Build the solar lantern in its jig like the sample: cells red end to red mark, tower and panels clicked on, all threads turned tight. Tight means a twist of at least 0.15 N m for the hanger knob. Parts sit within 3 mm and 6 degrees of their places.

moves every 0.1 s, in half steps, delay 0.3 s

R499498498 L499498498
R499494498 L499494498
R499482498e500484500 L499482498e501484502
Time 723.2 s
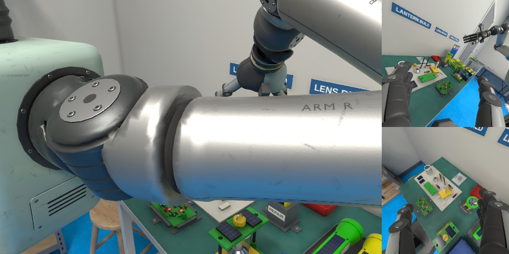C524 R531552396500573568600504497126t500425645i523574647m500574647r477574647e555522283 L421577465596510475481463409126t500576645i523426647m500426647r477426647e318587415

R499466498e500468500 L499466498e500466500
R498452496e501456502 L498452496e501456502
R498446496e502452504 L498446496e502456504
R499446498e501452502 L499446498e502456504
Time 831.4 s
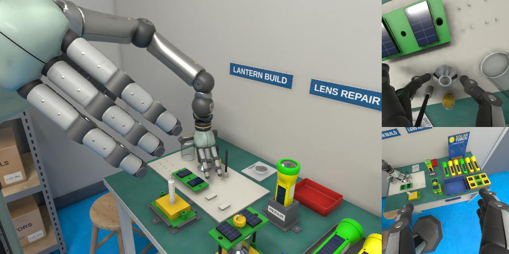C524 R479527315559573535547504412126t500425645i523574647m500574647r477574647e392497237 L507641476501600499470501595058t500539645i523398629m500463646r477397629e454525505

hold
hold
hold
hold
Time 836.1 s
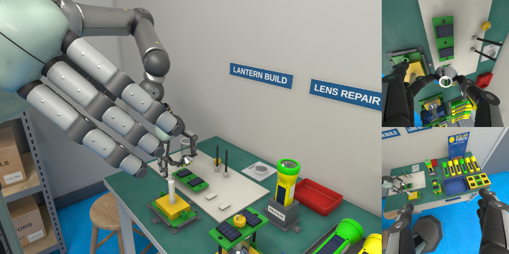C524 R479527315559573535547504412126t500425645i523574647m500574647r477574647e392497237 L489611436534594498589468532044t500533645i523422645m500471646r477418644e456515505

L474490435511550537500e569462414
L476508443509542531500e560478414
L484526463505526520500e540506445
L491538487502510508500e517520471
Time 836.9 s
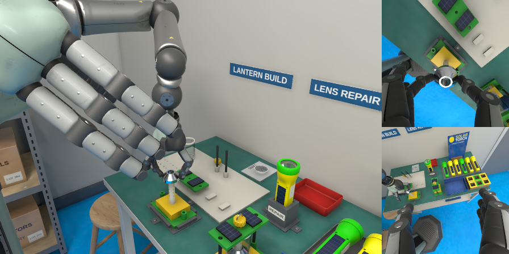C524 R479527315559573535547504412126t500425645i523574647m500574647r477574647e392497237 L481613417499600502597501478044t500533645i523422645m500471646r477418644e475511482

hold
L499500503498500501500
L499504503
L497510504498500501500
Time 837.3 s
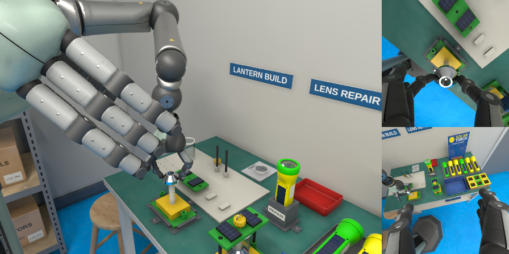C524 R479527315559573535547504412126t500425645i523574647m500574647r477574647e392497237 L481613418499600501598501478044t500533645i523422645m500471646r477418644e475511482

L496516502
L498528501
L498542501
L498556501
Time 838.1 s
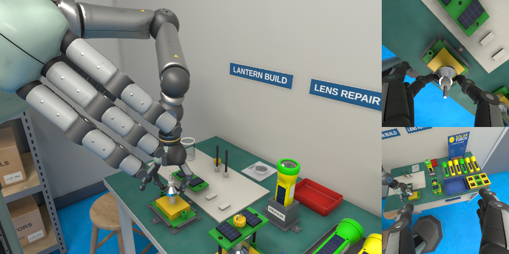C524 R479527315559573535547504412126t500425645i523574647m500574647r477574647e392497237 L481627418498600501598502478044t500533645i523422645m500471646r477418644e475519481

L498518501
hold
L496504500
hold
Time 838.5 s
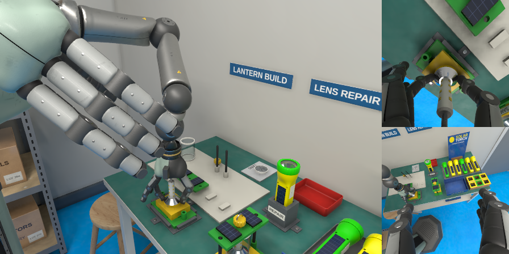C524 R479527315559573535547504412126t500425645i523574647m500574647r477574647e392497237 L482634418499600501598502478044t500532645i523422645m500471646r477418644e475524479

hold
L496502502t500495499m500508498
L496500502t500499500m500502500
Lt500501500m500499500
hold
Lt500501500
Lt500502500m500499500
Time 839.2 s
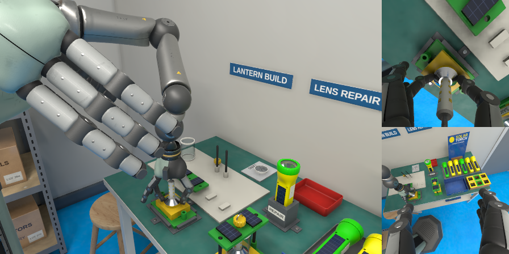C524 R479527315559573535547504412126t500425645i523574647m500574647r477574647e392497237 L481634418499600500598501478047t500533645i523422645m500468646r477418644e475524479

Lt500505500m500496500
Lt500508500i500489494m500493500r500491494
Lt500509500i500486492m500494500r500487492
L498500501t500509500i500483489m500497500r500487491
L498496501i500487491r500487491
L498480501t500509500i500490492m500496500r500491493
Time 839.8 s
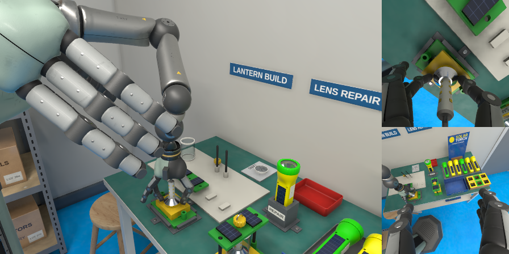C524 R479527315559573535547504412126t500425645i523574647m500574647r477574647e392497237 L481634418499600500598501478054t500536644i523417643m500464646r477415642e475524479

L498456501t500508500i500493495m500493500r500493495
L498426501i500495496m500491500e501452511
L500406504t500503500r500498498
L500398518503504496500
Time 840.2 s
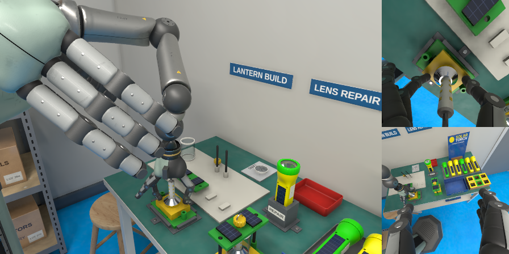C524 R479527315559573535547504412126t500425645i523574647m500574647r477574647e392497237 L481632418498600500598502478066t500545644i523402632m500461646r477399631e475521480

Re502500499 L502404539505508491500e479438535
L505436573510516479500e469438545
L509468605517522471500e457456557
L510490620525526470500e457486553
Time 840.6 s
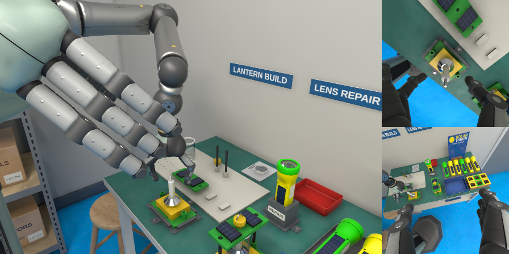C524 R479527315559573535547504412126t500425645i523574647m500574647r477574647e392497237 L482612420501600501597499476077t500549644i523398629m500454646r477398629e472508486

L510500620531526472500e460504546
L512504619534528479500e462508541
L512506619538530486500e460510540
L514510618532530493500e441520556
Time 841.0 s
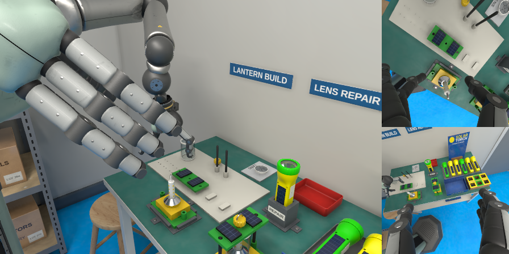C524 R478527315559573535547504412126t500425645i523574647m500574647r477574647e392497237 L484605442522597513590485459078t500549644i523398629m500453646r477397629e463503498

L515512620529530499500e410524567
L513516621521530507500e389528573
L512520619512528512500e369530569
L512526606505524511500e381528552
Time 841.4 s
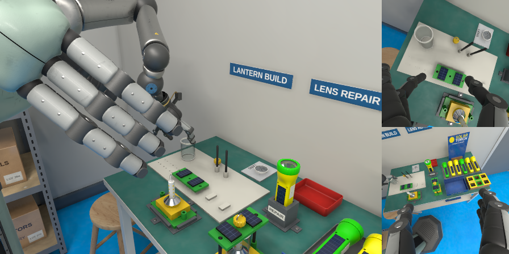C524 R479527315559573535547504412126t500425645i523574647m500574647r477574647e392497237 L488607468535589529577490437078t500549644i523398629m500453646r477397629e448507511

L509532587503518510500
L507534550501512506500
L503534521499508503500
L500522504
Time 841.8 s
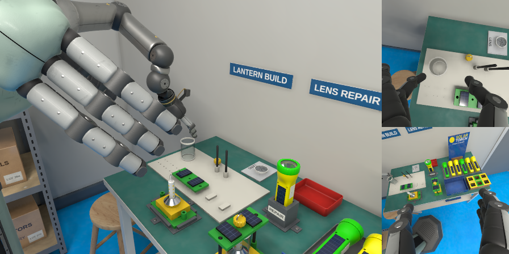C524 R478527315559573535547504412126t500425645i523574647m500574647r477574647e392497237 L491612493533589530565502424078t500549644i523398629m500453646r477397629e425512522

hold
hold
hold
L497508495t500497500m500502500
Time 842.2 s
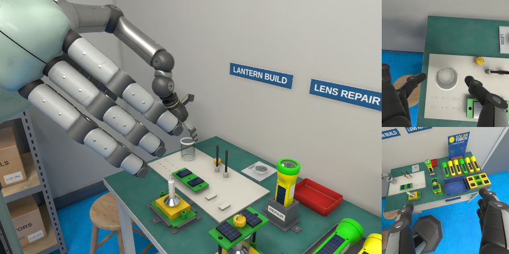C524 R479527315559573535547504412126t500425645i523574647m500574647r477574647e392497237 L492618498532590529561503421078t500549644i523398629m500453646r477397629e423513523

L498518492500498500500t500494500m500505500
L497528495
L498532496m500505500
L497532499t500495500m500505500e512512496
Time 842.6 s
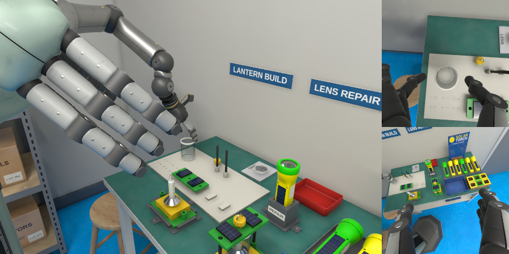C524 R478527315559573535547504412126t500425645i523574647m500574647r477574647e392497237 L491620497533590529561503421076t500548644i523398629m500454646r477397629e425513522

L496526500t500495500m500505500
L496518500m500505500
L499508498t500495500m500505500
Lt500495500m500505500
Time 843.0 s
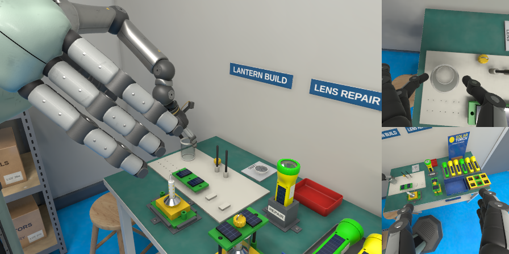C524 R479527315559573535547504412126t500425645i523574647m500574647r477574647e392497237 L491627497532590529562504421065t500542644i523398629m500460646r477397629e428515521

L500500500t500495500m500505500
Lt500495500m500500501
Lt500498500m500504499
Lt500495499i500504503m500510498r500504503
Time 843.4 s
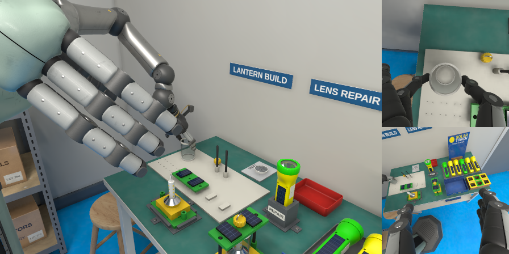C524 R479527315559573535547504412126t500425645i523574647m500574647r477574647e392497237 L491629496532590529561503421055t500538645i523398629m500464647r477397629e429516521

Lt500493499i500506505m500516497r500506505
L497496499t500492499i500506505r500506505
L496478496t500491499i500506505r500506505
L496458487499500498500i500506505r500506505
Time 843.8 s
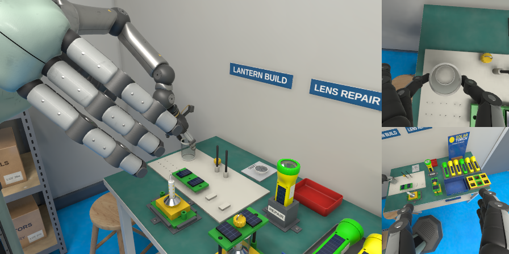C524 R479527315559573535547504412126t500425645i523574647m500574647r477574647e392497237 L492629497532590529561503421053t500536645i523401632m500466646r477401632e429516521

L494446461502500495500i500507505r500507505
L488438430505500491500i500507504r500507504
L485438407505500491500i500507504r500507504
L486444395505500491500i500507504r500507504
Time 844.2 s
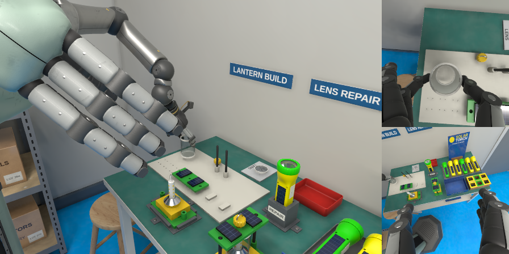C524 R479527315559573535547504412126t500425645i523574647m500574647r477574647e392497237 L491622493534590529561502421052t500537645i523408637m500466646r477407637e427515521

L488454399503500492500i500507504r500507504e620492436
L486460404501500493500i500507504r500507504e630472416
L486462409500500496500e638436387
Re503502501 L486460409499500498500e631410364
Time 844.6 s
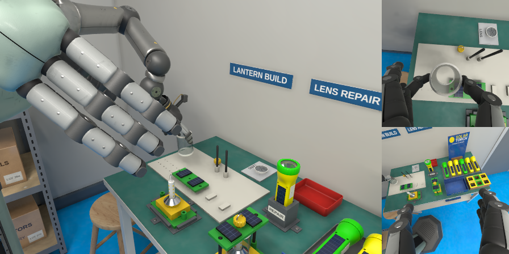C524 R479527315559573535547504412126t500425645i523574647m500574647r477574647e392497237 L488610472540586531561500421052t500536645i523416642m500466646r477416642e446514513

L485460407498500501500e608408348
L483458399498498505500e582402337
L483458390498498510500e554394330
L483464384497500513500e527404337
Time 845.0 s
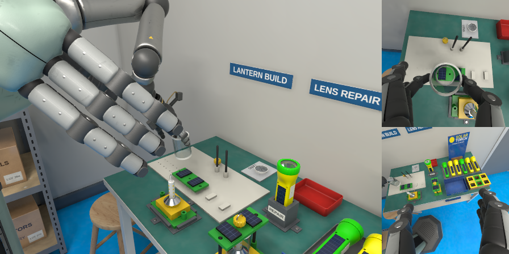C524 R479528315559573534547504412126t500425645i523574647m500574647r477574647e392497237 L486602451543586529560497420052t500536645i523421645m500466646r477420645e472498485

L482478386497500513500e512442367
L485510402499500512500e514498397
L489546428500500509500
L494574461
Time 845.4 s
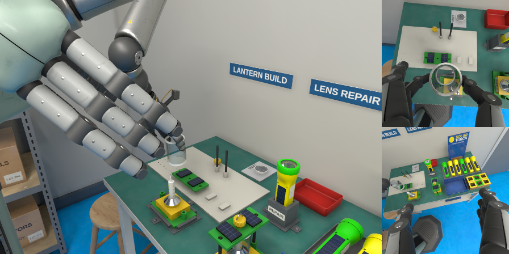C524 R479527314559573535547504412126t500425645i523574647m500574647r477574647e392497237 L482594427536589529561501421052t500536645i523421645m500466646r477421645e480479451

L497582490
L496566502
L495546503
L496520502
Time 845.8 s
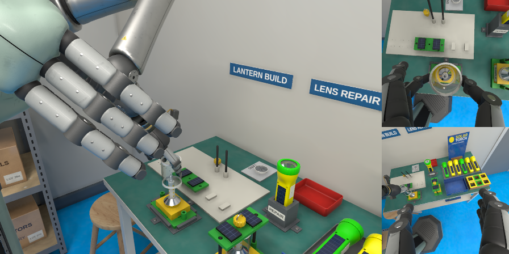C524 R479527315559573535547504412126t500425645i523574647m500574647r477574647e392497237 L481608417532590529561504421052t500536645i523421645m500466646r477421645e484491437

hold
L499500503
hold
hold
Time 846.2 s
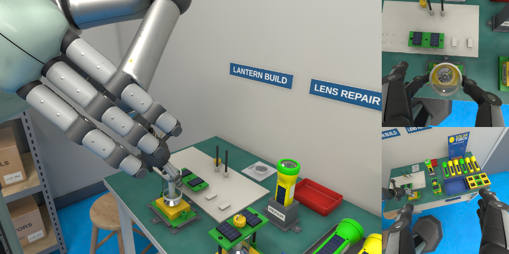C524 R478527315559573535547504412126t500425645i523574647m500574647r477574647e392497237 L481614417533590529561503421052t500536645i523421645m500466646r477421645e485496436

L497506504497500499500
L495512503496500500500
L495518503
L496522502
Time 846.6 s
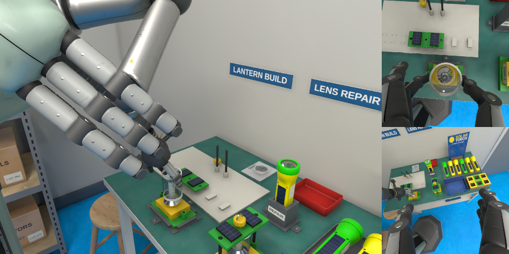C524 R479527315559573535547504412126t500425645i523574647m500574647r477574647e392497237 L481615417533590528561503421052t500536645i523421645m500466646r477421645e485497437

L498522501499502498500
L498518501
L497514504
L497508504
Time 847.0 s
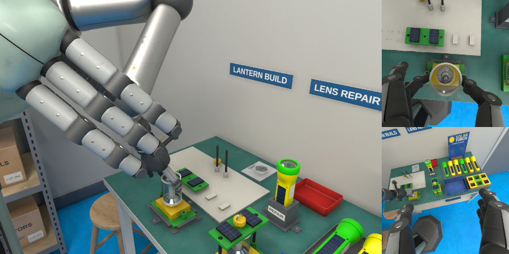C524 R479527315559573535547504412126t500425645i523574647m500574647r477574647e392497237 L481620417533590527561502420052t500536645i523421645m500466646r477421645e486501437

L499502503
L498502501
hold
hold
L499500503t500493499i500501500m500510499
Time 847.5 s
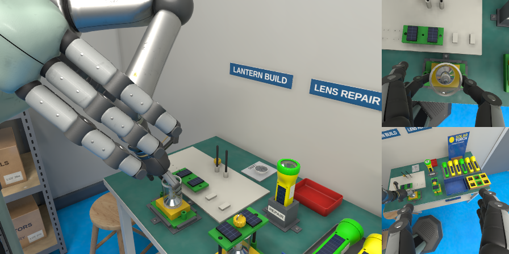C524 R478527315559573535547504412126t500425645i523574647m500574647r477574647e392497237 L481622417533590527560501420052t500536645i523421645m500466646r477421645e486503436

L499498503t500498500i500501500m500503500
Lt500501500i500499500m500499500
Li500499500
Lt500501500m500499500
Lt500501500
Lt500504500m500497500
Lt500508500i500492495m500492500r500491495
Lt500507500i500485491m500493500r500486492
Lt500504500i500483489r500483489
L497500504i500487491r500486490
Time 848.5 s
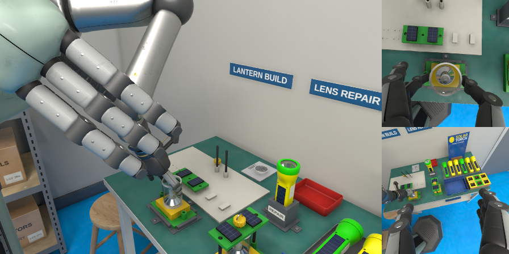C524 R479527315559573535547504412126t500425645i523574647m500574647r477574647e392497237 L481622417533590527560501420059t500540645i523420645m500463647r477420645e486503436

Li500490492r500491493
Lr500494495
Lr500496497
Li500498498
